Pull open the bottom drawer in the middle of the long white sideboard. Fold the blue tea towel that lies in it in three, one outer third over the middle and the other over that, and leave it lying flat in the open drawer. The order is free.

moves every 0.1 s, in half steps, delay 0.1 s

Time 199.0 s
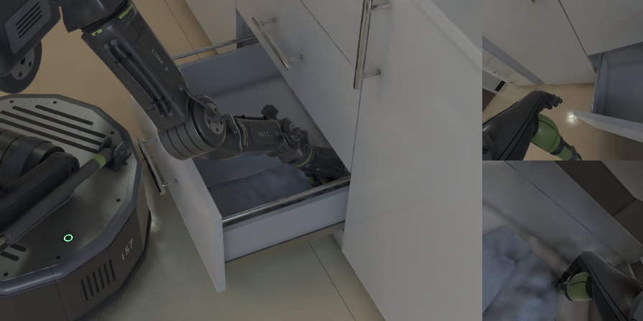C547 R536825532499600499594501535000t515539625i516553626m507543572r490540564l479539558e476727481 L426754589501600500459501409096t515512623i521394624m504394625r487393622l472396602e344737563

Rm500500497r500500497l501501497
R496496496500502500500m500500497r500500497
R493476495500506500500m500500497r500500497l501500497
R489462495500514498500m500500497r500500497l500500498
R483462494502526496500m500500497r500500497l500500498
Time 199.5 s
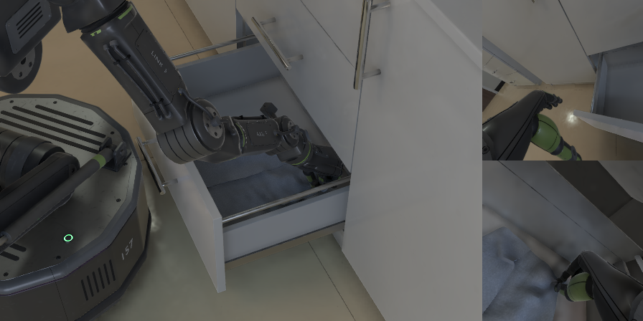C547 R535821531499600499595501530000t516539625i517553626m507543568r490540561l479539554e475726476 L426754589501600500459500409096t515512623i521394624m504394625r487393622l472396602e344737563

R477470492504534496500m500500497l500500498
R477476490503538494500m500500497r500501497l500501498
R477478490503538494500
R477478492503536494500m500501498l500501499
R477478492503536494500r499501499l500501499
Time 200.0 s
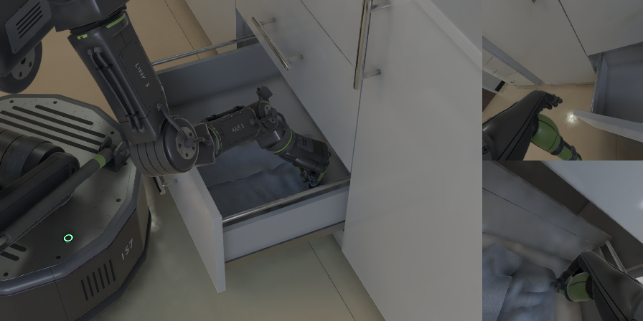C547 R528813529506600502600495495000t516539625i517553626m507544564r491541557l479541552e463731474 L426754589501600500460500409096t515512623i521394624m504394625r487393622l472396602e344737563

R475478492503538494500m500501499e465516508
R475478492503538494500m500501499r499501499l500501499e467514511
R475478494502536496500r500502499
R474482499502536496500
R472484505502536496500
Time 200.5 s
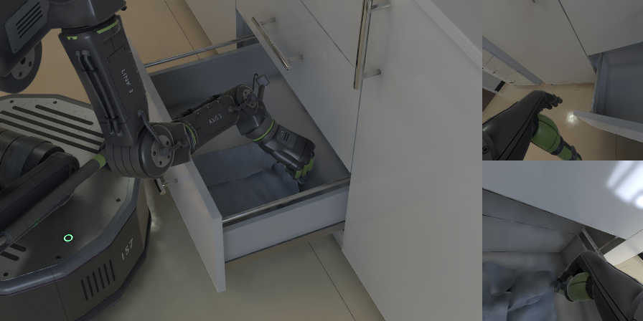C547 R523809527511599502593491464000t516539625i517553626m507545563r490543556l478542551e453735477 L426754589501600500459501409096t515512623i521394624m504394625r487393622l472396602e344737563

R469492513502536496500
R464498524500538496500e477516555
R459506536498538498500e494512563
R458512546498538500500e511506569
R459516550498534500500e517502571
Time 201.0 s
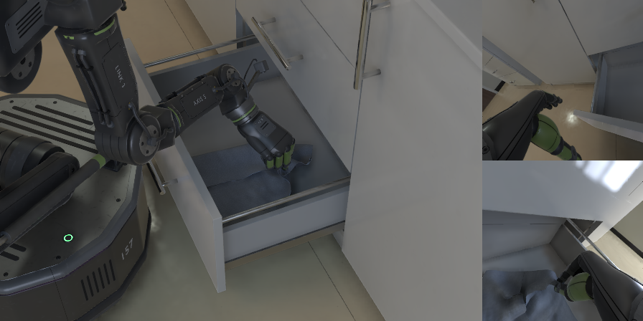C547 R512809536514599498572488432000t516539625i517553626m507545563r490543556l478542551e449739492 L426754589501600500460501409096t515512623i521394624m504394625r487393622l472396602e344737563

R463514548498532500500e515498569
R471510535498524500500e511498553
R486504517
hold
R500498500
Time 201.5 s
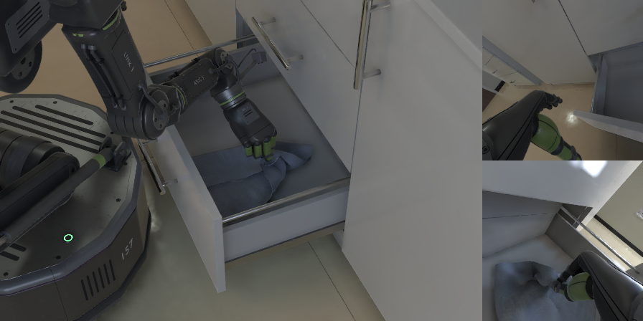C547 R507812542514599495563487423000t516539625i517553626m507545563r490543556l478542551e451738502 L426754589501600500459500409096t515512623i521394624m504394625r487393622l472396602e344737563

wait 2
R494504517496498498500
R485510536492496497500
R483512550488492497500
R485512552486486497500
R487510552486480497500
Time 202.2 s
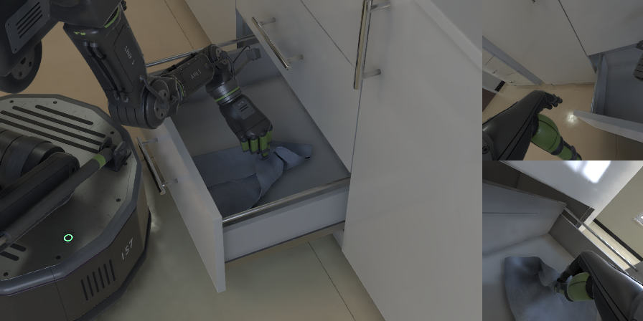C547 R504814551516598487567480428000t516539625i517553626m507545563r490543556l478542551e451737514 L426754589501600500460500409096t515512623i521394624m504394625r487393622l472396602e344737563

R491508549488474499500
R494506543488474501500
R495506535490478501500
R498502520494486501500
hold
